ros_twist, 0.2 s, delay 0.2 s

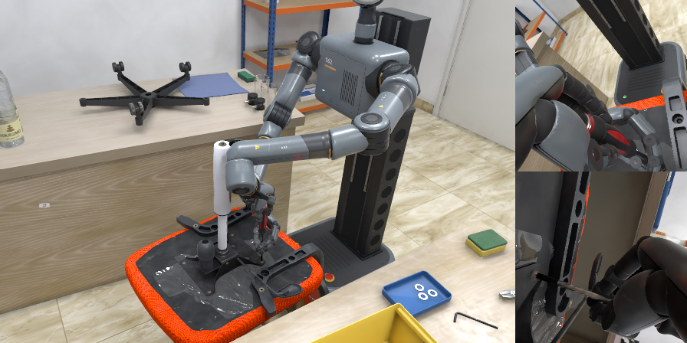R 568 222 693, 68 52 -51, -61 79 0, 0, tips 16 42 122, 24 52 125, 6 51 124, -13 51 121. L 564 220 824, -4 -3 -100, 84 54 -5, 20, tips 16 -27 123, 25 -64 125, 6 -62 124, -14 -43 57. Camera 1092 1025 1584, -45 -71 -54, -86 52 3

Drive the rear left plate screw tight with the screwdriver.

right_twist: {linear: {x: 0.000, y: 0.000, z: 0.000}, angular: {x: 0.00, y: 0.00, z: 0.00}}
right_gripper: {position: 0.000}
right_thumb: {thumb_x: 0.000, thumb_y: 0.000, thumb_z: 0.000}
right_index: {index_x: 0.000, index_y: 0.000, index_z: 0.000}
right_middle: {middle_x: 0.000, middle_y: 0.000, middle_z: 0.000}
right_ring: {ring_x: 0.000, ring_y: 0.000, ring_z: 0.000}
left_twist: {linear: {x: 0.000, y: 0.000, z: 0.000}, angular: {x: -0.03, y: 0.01, z: -0.03}}
left_gripper: {position: 0.021}
left_thumb: {thumb_x: 0.007, thumb_y: 0.086, thumb_z: 0.025}
left_index: {index_x: 0.003, index_y: -0.054, index_z: 0.015}
left_middle: {middle_x: 0.000, middle_y: -0.043, middle_z: 0.015}
left_ring: {ring_x: 0.000, ring_y: 0.000, ring_z: 0.000}
